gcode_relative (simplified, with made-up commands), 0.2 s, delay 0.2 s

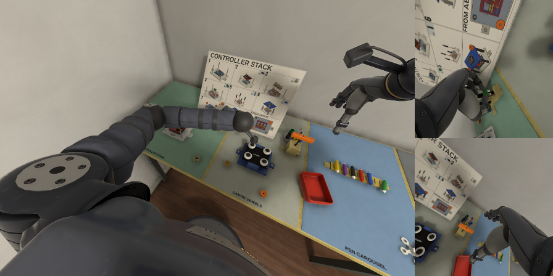R 524 -158 1093, 0 0 -100, 100 0 0, 96, tips 15 -12 123, 21 106 124, 4 106 125, -13 107 122, -28 104 102. L 556 189 861, -2 65 -76, -100 0 3, 6, tips 18 -31 107, 18 -61 108, 6 -44 67, -10 -42 60, -22 -40 54. Head 27 53. Camera 116 33 1361, 53 27 -80, 45 -89 0

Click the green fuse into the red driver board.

T2 G91 G1 X-0.1 Y0.2 Z-4.1 A0.1 B-0.1 C0.4 S3.7
